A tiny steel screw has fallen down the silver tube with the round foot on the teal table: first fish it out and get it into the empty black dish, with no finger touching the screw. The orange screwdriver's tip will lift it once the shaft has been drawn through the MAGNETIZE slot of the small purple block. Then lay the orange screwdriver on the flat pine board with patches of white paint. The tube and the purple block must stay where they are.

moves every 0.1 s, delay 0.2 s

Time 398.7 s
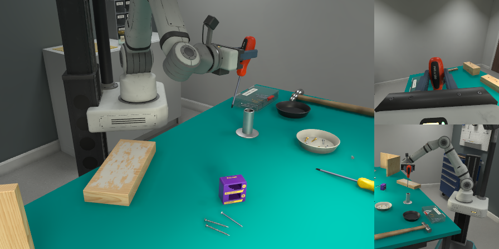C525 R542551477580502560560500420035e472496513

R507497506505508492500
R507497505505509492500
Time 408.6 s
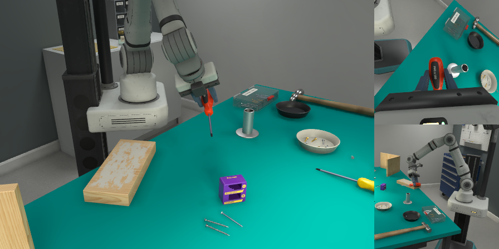C525 R513589478534580548593466491035e470489523

R455507466496502510500
R455507465496503510500
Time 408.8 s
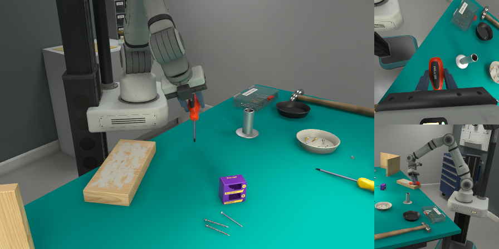C525 R503590471529584545596472490035e467490521

R456507465496503510500
R456507467496503510500
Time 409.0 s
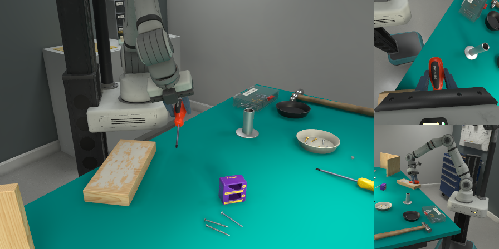C525 R493591464524587542597479489035e464492517

R458508469496502509500
R460510470496502509500
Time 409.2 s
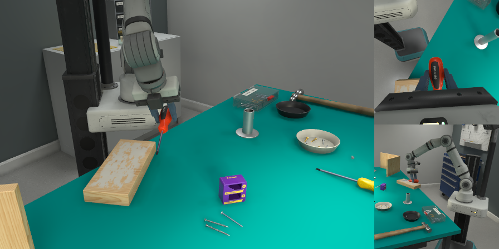C525 R483593456519590539598486487035e462494514

R466513474497502508500
R473516479498502506500
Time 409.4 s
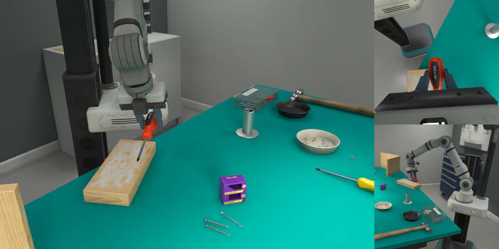C525 R474595450513592537599491486035e460496510

R482516485498502504500
R488515491499501503500
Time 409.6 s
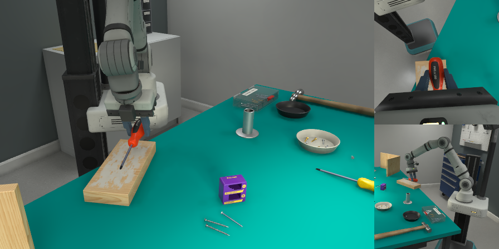C525 R467598445509593535599497484035e458498507

R495513496
R499511498
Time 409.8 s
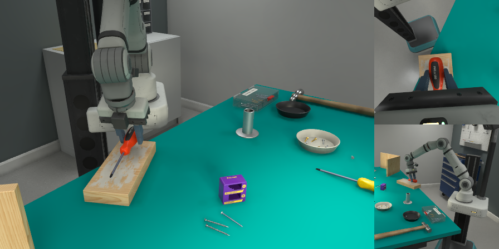C525 R464601442507594534598499483035e457501504

R500506500
hold
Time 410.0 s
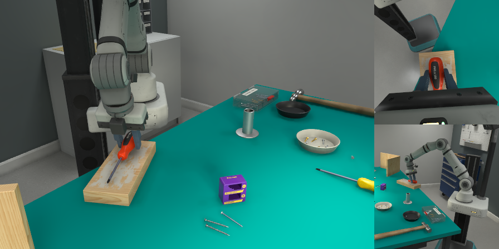C525 R463604442506594534598500483035e456502502

hold
hold
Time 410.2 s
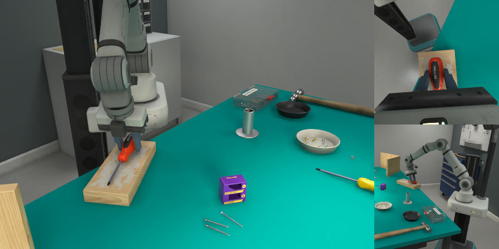C525 R463605442506594534599500483035e456503501

R500500500500500500526
hold
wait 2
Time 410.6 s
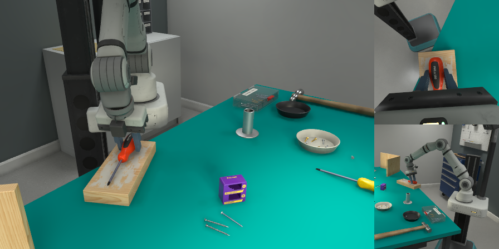C525 R463605442506594534599500483035e456503501

hold
hold
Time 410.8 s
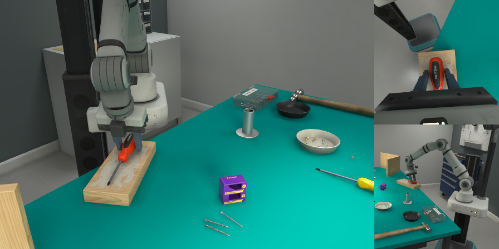C525 R463605442506594534599500483045e456503501

R500498499
R500491497
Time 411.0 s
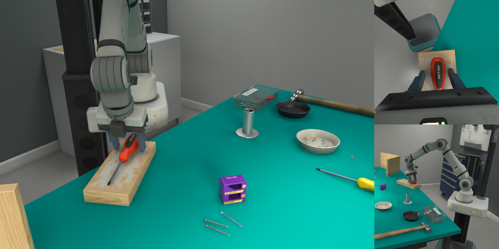C525 R463605442506594534599500483061e456503501

R500483495
R499471493
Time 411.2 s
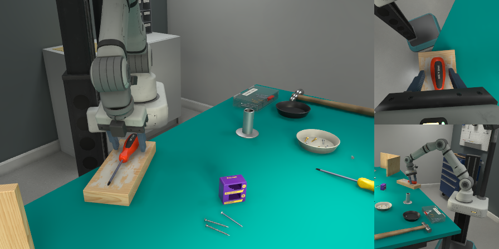C525 R463605441506594534599500483061e456503501

R499461492500500500540
R499453495500500500540
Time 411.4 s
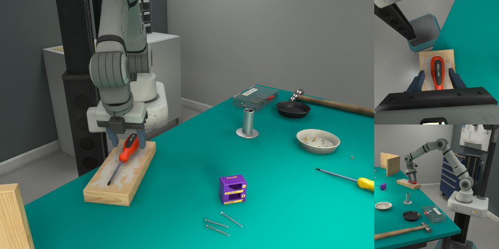C525 R463601440506594534599500483061e456502502

R500452499500500500540
R500461500500500500540
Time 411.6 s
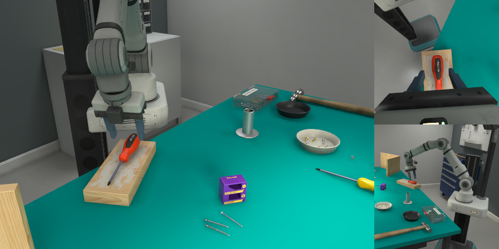C525 R462593439506594534599500483061e456501503

R500475500500500500534
R500488500
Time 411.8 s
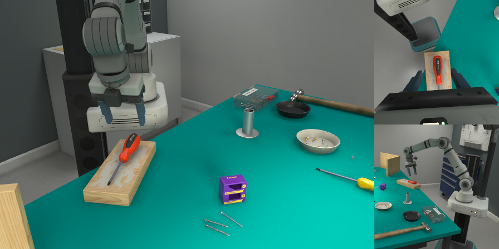C525 R462582438506594534599500483076e456499506

hold
hold
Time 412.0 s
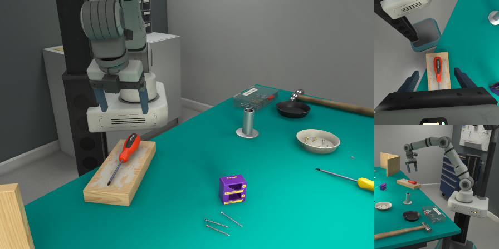C525 R462577438506594534599500483094e456497508

hold
hold
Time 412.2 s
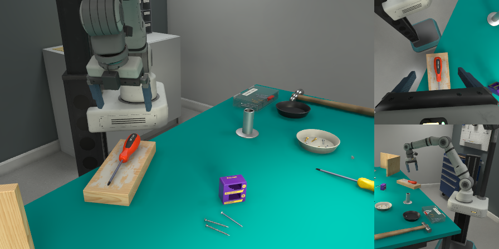C525 R462575438506594534599500483110e456497508

hold
hold
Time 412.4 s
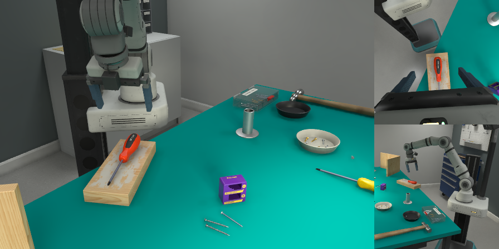C525 R462576438506594534599500483110e456497508

hold
hold
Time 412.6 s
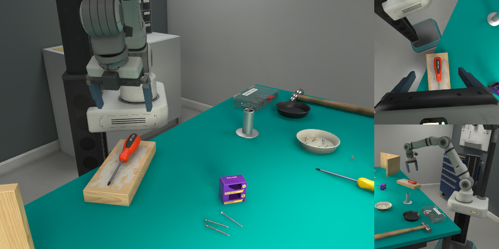C525 R462576438506594534599500483110e456497508

hold
hold
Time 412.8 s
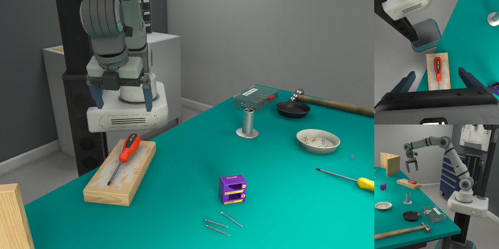C525 R462576438506594534599500483110e456497508

hold
hold
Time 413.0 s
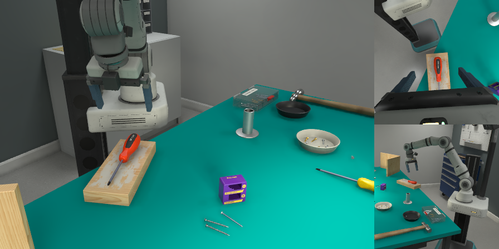C525 R462576438506594534599500483110e456497508

done
